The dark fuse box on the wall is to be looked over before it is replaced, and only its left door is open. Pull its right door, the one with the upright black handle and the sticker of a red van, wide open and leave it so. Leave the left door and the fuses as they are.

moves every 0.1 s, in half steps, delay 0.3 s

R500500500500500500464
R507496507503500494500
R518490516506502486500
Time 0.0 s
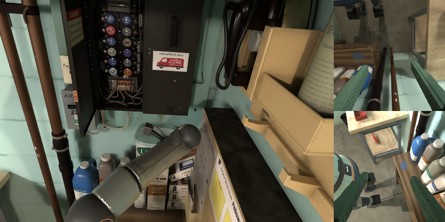C530 R478628369433573512533515593080e471595309 L364624373500600500400500498080e347598313

R534482528511504475500
R545472540517504463500
R554462548520506455500
R556454551521508451500
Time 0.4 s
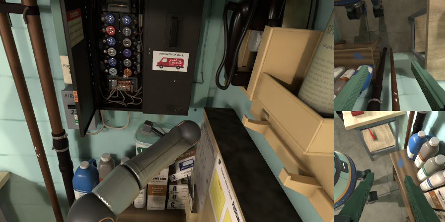C530 R482626373441579517536507593048e472595310 L364624373500600500400500498080e347598313

R558446552523508449500
R556442551523508449500
R555440547523510449500
R551436545524510451500
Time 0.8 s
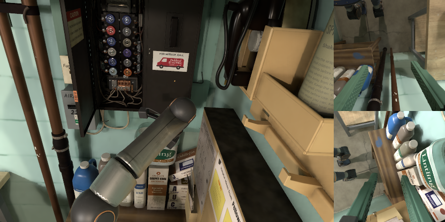C530 R494616383473591532537479590044e472596315 L364624373500600500400500498080e347598313

R548434545524510451500
R548432545524512451500
R547430544523512449500
R547426544524514448500
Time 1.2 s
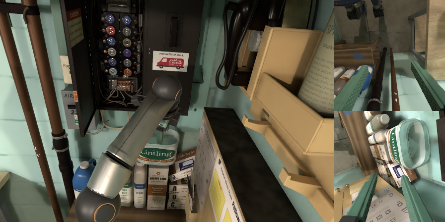C530 R505602394510587549530451582044e471598320 L364624373500600500400500498080e347598313

R545426543524514451500
R544424541524514451500
R545422540524514451500
R541422538526512449500
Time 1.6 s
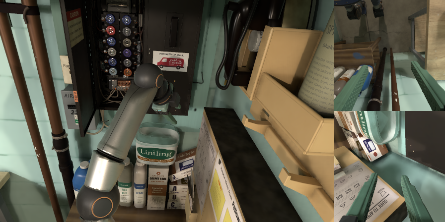C530 R515587403544567559515429569044e470600325 L364624373500600500400500498080e347598313

R538422535524510451500
R535420533523510449500
R531422531523508449500
R525422531524506448500
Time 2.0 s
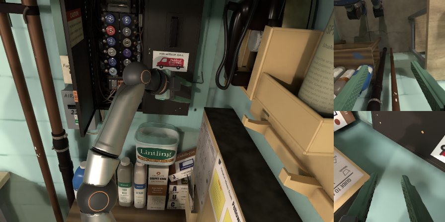C530 R524570411569534564491417554044e467604330 L364624373500600500400500498080e347598313

R518420527523504446500
R511422525523500446500
R507426524521494448500
R503430523521490448500
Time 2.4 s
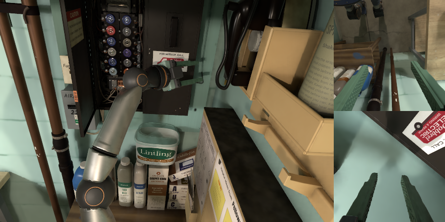C530 R529553418578495563461418541044e465608335 L364624373500600500400500498080e347598313

R496436518520488446500
R491442514518484448500
R490450507516478451500
R487456499514476452500e534468472
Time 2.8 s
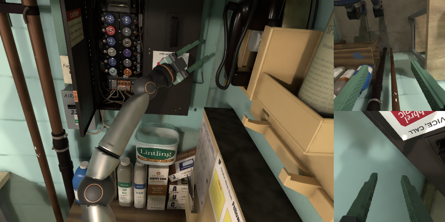C530 R529538423564457564430434526044e464611339 L364624373500600500400500498080e347598313

R480468494507474453500e544462462
R470484499496470453500e550460453
R459500499480470458500e538468456
R453516501468474465500e521480468
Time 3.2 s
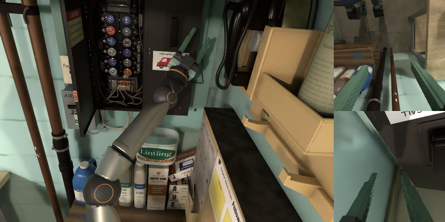C530 R526528423533433567408462507044e471605334 L364624373500600500400500498080e347598313

R452526500459482470500e506486475
R455530494458490474500e494490480
R460528489462494479500
R470522487469498483500
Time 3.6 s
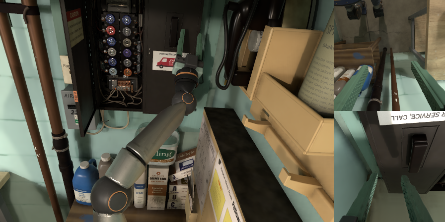C530 R516531423502444583401488494044e476600326 L364624373500600500400500498080e347598313

R480512489480500489500
hold
hold
hold
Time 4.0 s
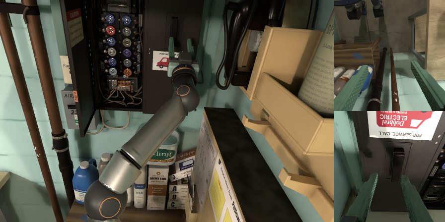C530 R509535420494464593400499493044e474599323 L364624373500600500400500498080e347598313

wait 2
Re499502507
Re493510521
Re489518534
Re490520538
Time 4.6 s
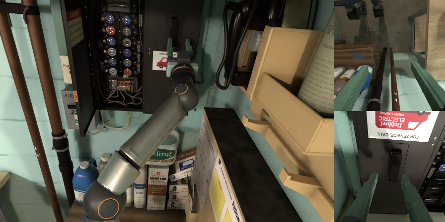C530 R509535420493464593400500493044e474599323 L364624373500600500400500498080e347598313

R499500501e494522537
Re497522537
Re501524535
R500500500e504524535
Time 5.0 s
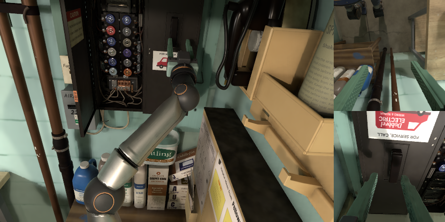C530 R509535420493464593400500493044e472603331 L364624373500600500400500498080e347598313

Re508524534
Re511526534
Re514526534
R499502501e517524534
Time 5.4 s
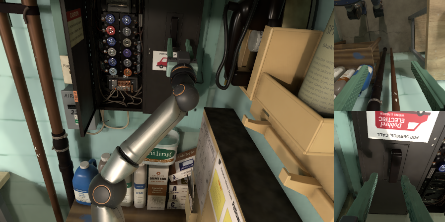C530 R509535420493464593400500493044e472607336 L364624373500600500400500498080e347598313

Re521524530
Re525524528
Re530524527
Re531522523
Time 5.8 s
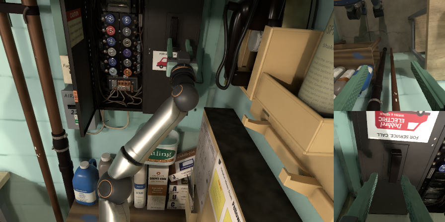C530 R509536420493464593400500493044e476614345 L364624373500600500400500498080e347598313

R500500503e534522520
Re537520517
Re538520516
Re538518513
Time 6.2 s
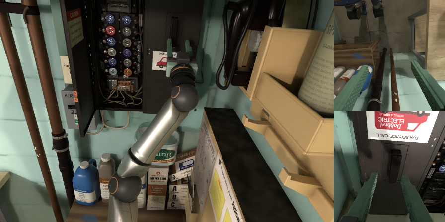C530 R509536420494464593400499493044e482619350 L364624373500600500400500498080e347598313

Re541516510
R500502500e541514507
Re528508503
hold
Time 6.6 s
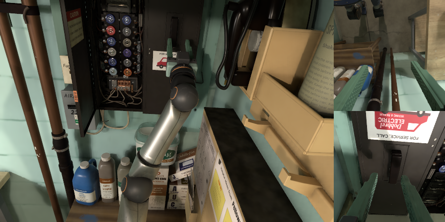C530 R509535420494464593400499493044e490623353 L364624373500600500400500498080e347598313

hold
R489492514501502499500
R479486530501506499500
R477484542503508500500
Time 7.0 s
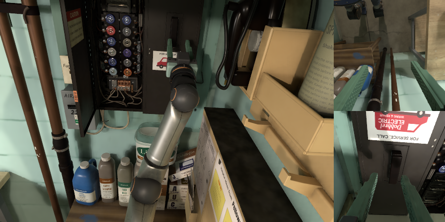C530 R509536420493464593400500493044e493625353 L364624373500600500400500498080e347598313

R483488548506510500500
R494496542503508500500
R501500533503504500500
R504500516503502500500
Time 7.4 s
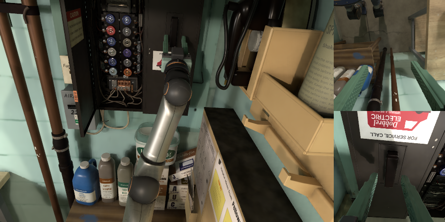C530 R505533427497462593400500497044e491622351 L364624373500600500400500498080e347598313

R503502506500502500500
hold
R500498500500500500460
R499498499500500500460
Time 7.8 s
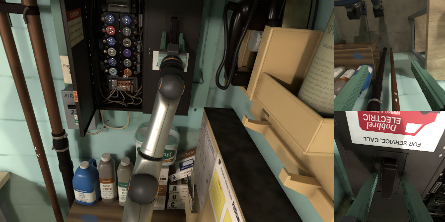C530 R505533433500461592400500500044e491620350 L364624373500600500400500498080e347598313

R500500500500500500460
hold
hold
hold
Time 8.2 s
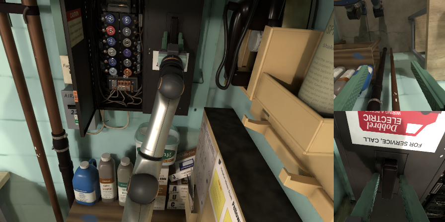C530 R505532433501461592400500501028e491620350 L364624373500600500400500498080e347598313

R497502500
R499502496
R501502490
R506502480
R510502473
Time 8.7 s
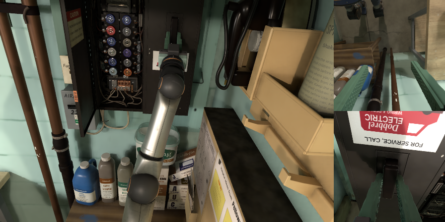C530 R505532433500461592400500500024e491620350 L364624373500600500400500498080e347598313

R514502466
R518502465
R516502476
R511500483
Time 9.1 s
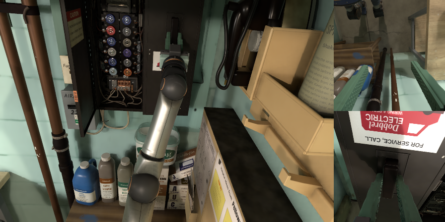C530 R507532430499461592400500499025e492622351 L364624373500600500400500498080e347598313

R510500487
hold
hold
hold
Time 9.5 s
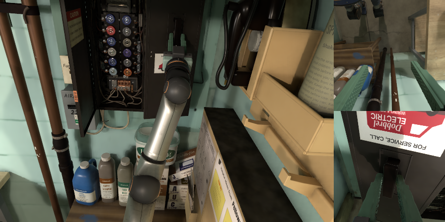C530 R508532427499461592400500499025e493622351 L364624373500600500400500498080e347598313

R501500499500500500500
hold
hold
hold
R501500499500500500515
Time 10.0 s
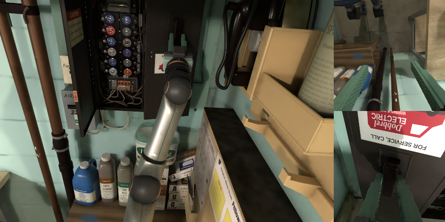C530 R508532427498461592400500498025e493622351 L364624373500600500400500498080e347598313

hold
hold
hold
R499500499500502500500
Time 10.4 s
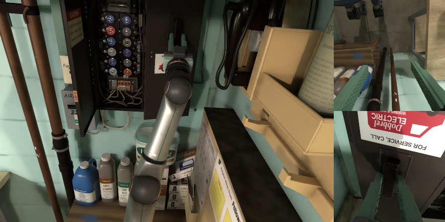C530 R508532427498461592400500498035e493622351 L364624373500600500400500498080e347598313

R496502482500508500500
R489504463499512501500
R472504458499518501500
R453502462499526499460
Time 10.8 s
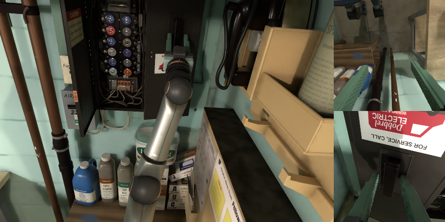C530 R508533426499461592400500499040e492623352 L364624373500600500400500498080e347598313

R436502470499530499500
R424502480500532500500
R419502490501530501500
R425502498500526500500
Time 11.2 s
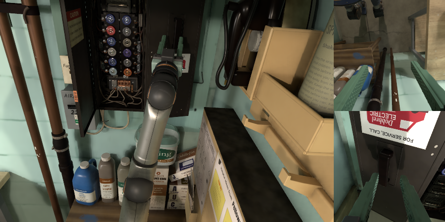C530 R503533418512462592401500513037e486627355 L364624373500600500400500498080e347598313

R435504514500520500500
R443504531501516499500
R460504548501510499500
R479504555501506499500
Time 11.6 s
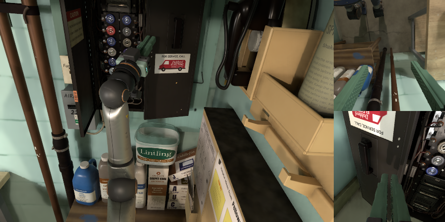C530 R485534416533462586407500536000e473627355 L364624373500600500400500498080e347598313

R510504541500504500500
R537502517
R554502494
R559502477500500500500
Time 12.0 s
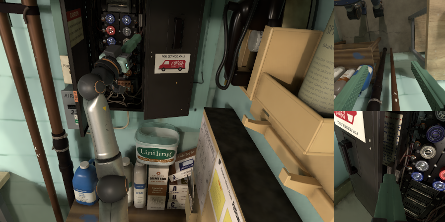C530 R478535426539461583409500542000e470624352 L364624373500600500400500498080e347598313

R579502461499506501500
R595502451499510504500
R599504449499512504500
R571500441499510501500
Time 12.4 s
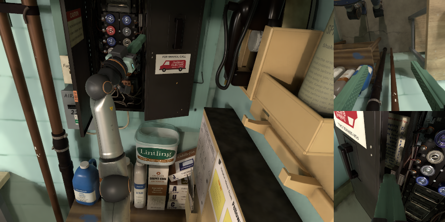C530 R483535423537460584409501541000e474628355 L363624373501600500400501498080e347598313

R575500453497510500500
R584500459500510500500
R586500470500508500500
R582500480499506501500
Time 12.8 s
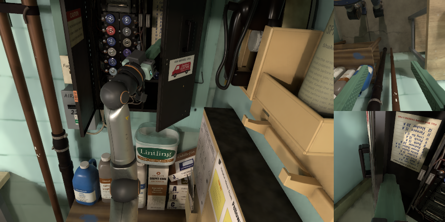C530 R500535410544462581412500548000e481629357 L364624373501600500400501498080e347598313

R568500494499506501500
R555502502
R544502504499502499500
R534500497
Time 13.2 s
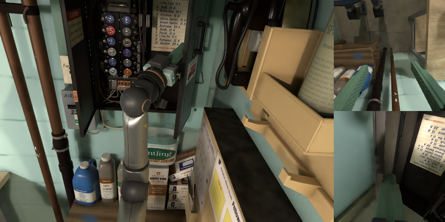C530 R517535402549462578415499553000e488629356 L364623373500600500400500498080e347598313

R518498493
hold
R500500500
hold
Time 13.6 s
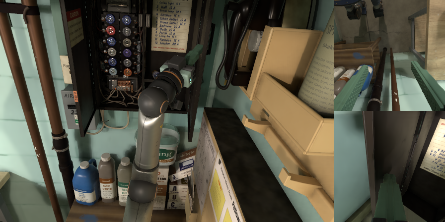C530 R526535403550462578416500554000e491629356 L364624373500600500400500498080e347598313

R499500499500502500540
R484500493500500500540
R465500487500498500540
R436498476500496500540
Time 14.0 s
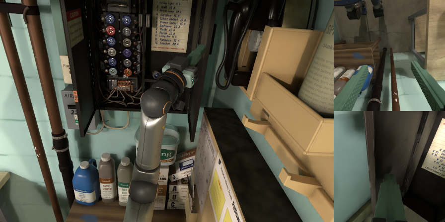C530 R526535402550462578416500554000e491629356 L364624373500600500400500498080e347598313

R415496466500496500540
R407496455500496500540
R411498450500496500540
R428500456500498500535
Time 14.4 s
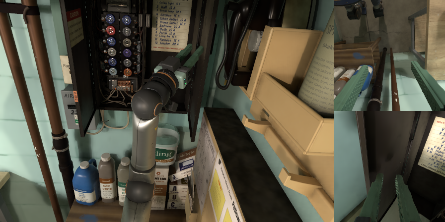C530 R516535398549462579415500553032e485628356 L364624373500600500400500498080e347598313

R448500467499498501500
R472500483
R490500493
R500500500
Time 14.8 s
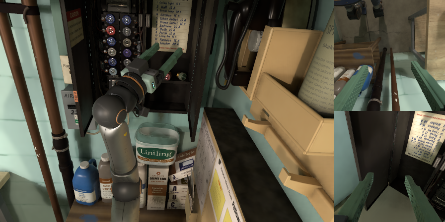C530 R499534389547462580414500551068e477626355 L364624373500600500400500498080e347598313

hold
hold
hold
R500500500
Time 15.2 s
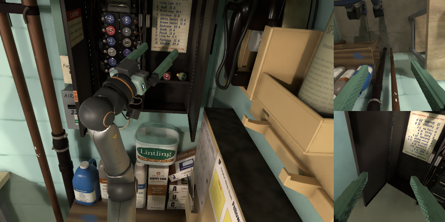C530 R497534387547463580414500551080e476626355 L364624373500600500400500498080e347598313

hold
hold
hold
hold
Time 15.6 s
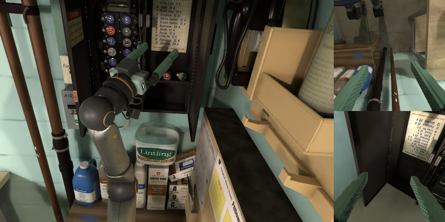C530 R496534387547463580414500551080e476626355 L364624373500600500400500498080e347598313

hold
hold
hold
hold
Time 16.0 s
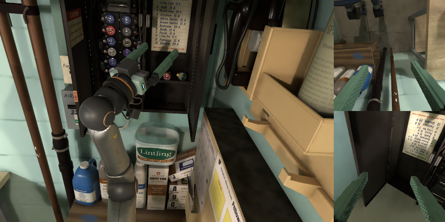C530 R496534387547463580414500551080e476626355 L364624373500600500400500498080e347598313

done
